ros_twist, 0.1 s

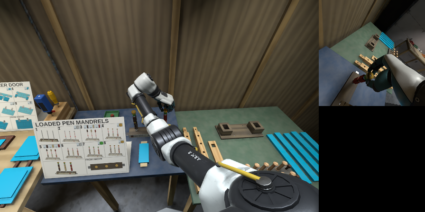R 539 -405 1006, 0 0 -100, -46 -89 0, 19, tips 15 29 124, 24 63 126, 6 62 126, -10 43 56, -22 42 51. Base. Head -33 41. Camera 63 -50 1557, 63 -41 -66, -55 -84 0

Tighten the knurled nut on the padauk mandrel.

twist: {linear: {x: 0.000, y: 0.000, z: 0.000}, angular: {x: 0.01, y: 0.00, z: 1.82}}
gripper: {position: 0.026}
thumb: {thumb_x: 0.001, thumb_y: -0.016, thumb_z: -0.004}
index: {index_x: 0.000, index_y: 0.013, index_z: 0.001}
middle: {middle_x: 0.000, middle_y: 0.017, middle_z: -0.003}
ring: {ring_x: 0.000, ring_y: 0.000, ring_z: 0.000}
little: {little_x: 0.000, little_y: 0.000, little_z: 0.000}
cmd_vel: {linear: {x: 0.000, y: 0.000}, angular: {z: 0.00}}
head: {pan: 0.00, tilt: 0.00}
